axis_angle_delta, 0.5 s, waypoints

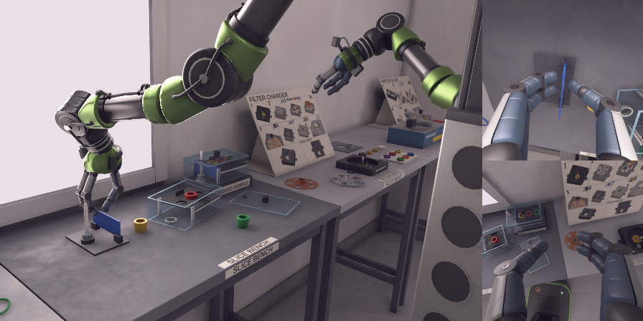R 501 -159 332, 67 12 -74, 17 -99 0, 43, tips 0 -31 146, 12 29 147, -12 29 147. L 542 483 68, 1 13 -99, 28 -95 -12, 16, tips 0 17 145, 12 -16 146, -12 -16 146. Camera -434 728 478, 80 -53 -28, -54 -84 4

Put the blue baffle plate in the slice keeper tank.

right position: 0.1 -0.1 0.0; gripper: 4.3; thumb: 0.0 0.0 -0.1; index: 0.0 0.0 0.0; middle: 0.0 0.0 0.0
left position: 0.1 0.1 -0.8; rotation: 0.52 -0.85 -0.05 0.1; gripper: 0.1; thumb: 0.0 -0.7 0.0; index: 0.0 0.7 0.0; middle: 0.0 0.9 0.0
